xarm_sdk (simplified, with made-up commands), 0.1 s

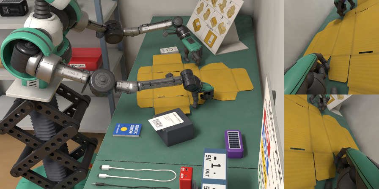R 689 -13 0, 5 9 -99, 47 88 10, 31, tips 15 15 107, 16 79 108, 6 44 74, -10 40 66, -22 39 60. L 645 340 -1, 6 -8 -100, -68 73 -10, 30, tips 15 -16 107, 16 -78 107, 6 -43 74, -10 -40 66, -22 -39 60. Base. Camera 707 -1508 982, -15 84 -53, 99 13 -8
right.set_servo_cartesian([689.4, -13.4, -0.4, 174.2, 0.2, 151.8])
right.set_gripper_position(274)
right.move_thumb(15.4, 15.2, 107.3)
right.move_index(16.1, 78.6, 107.8)
right.move_middle(6.1, 43.6, 74.4)
right.move_ring(-9.9, 40.2, 66.4)
right.move_little(-21.5, 39.0, 60.0)
left.set_servo_cartesian([645.0, 340.0, -0.8, -174.5, -0.8, -137.0])
left.set_gripper_position(265)
left.move_thumb(14.9, -15.8, 107.1)
left.move_index(16.0, -78.0, 107.5)
left.move_middle(6.1, -43.4, 74.3)
left.move_ring(-10.0, -39.9, 66.3)
left.move_little(-21.6, -39.3, 59.6)
base.move(0.0, 0.0, 0.0)

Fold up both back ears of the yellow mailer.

right.set_servo_cartesian([688.9, -5.8, -3.8, 174.3, 0.2, 151.7])
right.set_gripper_position(272)
right.move_thumb(16.5, 15.2, 107.5)
right.move_index(15.8, 78.7, 107.6)
right.move_middle(6.1, 43.6, 74.5)
right.move_little(-21.3, 39.0, 60.1)
left.set_servo_cartesian([646.7, 331.0, -6.3, -174.5, -1.1, -137.1])
left.move_thumb(16.6, -15.5, 107.3)
left.move_index(16.2, -78.1, 107.5)
left.move_middle(6.1, -43.4, 74.4)
left.move_ring(-10.0, -40.0, 66.5)
left.move_little(-21.0, -39.5, 58.9)
